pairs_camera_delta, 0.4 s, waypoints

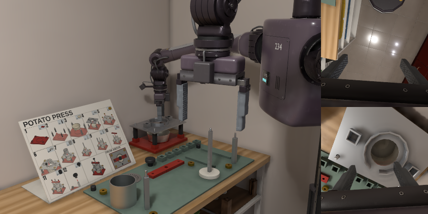R 3 44 1627, 3 97 24, 13 -24 96, 78. L 96 22 650, 1 97 26, 84 13 -53, 110. Base. Camera 615, -1 -97 -26

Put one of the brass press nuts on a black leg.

R: position x=+40 y=+31 z=-79 rotation rx=-5.5 ry=+17.3 rz=-0.5 grip=-36 | L: position x=+0 y=+0 z=+0 rotation rx=+0.1 ry=+0.0 rz=+0.0 | base forward=+0 left=+0 turn_left=+0.0
